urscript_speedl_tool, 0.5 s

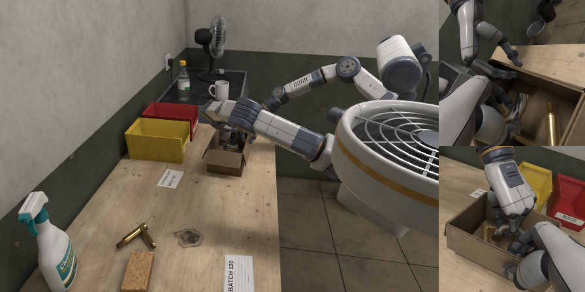R 132 592 1000, -9 92 -38, -99 -3 16, 7, tips 15 37 123, 21 59 125, 4 59 125, -13 58 122, -27 58 109. L 47 606 976, -8 99 8, -67 1 -74, 7, tips 14 -32 123, 16 -62 124, 7 -46 62, -11 -43 55, -22 -42 51. Camera 1587, 1 53 85, 100 -2 0

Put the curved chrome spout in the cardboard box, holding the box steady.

speedl(in_tool([-0.001, 0.000, 0.001, -0.02, -0.01, 0.00]), a=5) # right
rq_move(255) # right
set_thumb([0.000, 0.000, 0.000]) # right
set_index([0.000, 0.000, 0.000]) # right
set_middle([0.000, 0.000, 0.000]) # right
set_ring([0.000, 0.000, 0.000]) # right
set_little([0.000, 0.000, 0.000]) # right
speedl(in_tool([0.003, 0.000, 0.021, 0.00, 0.00, 0.00]), a=5) # left
rq_move(255) # left
set_thumb([0.000, 0.000, 0.000]) # left
set_index([0.000, 0.000, 0.000]) # left
set_middle([0.000, 0.000, 0.000]) # left
set_ring([0.000, 0.000, 0.000]) # left
set_little([0.000, 0.000, 0.000]) # left
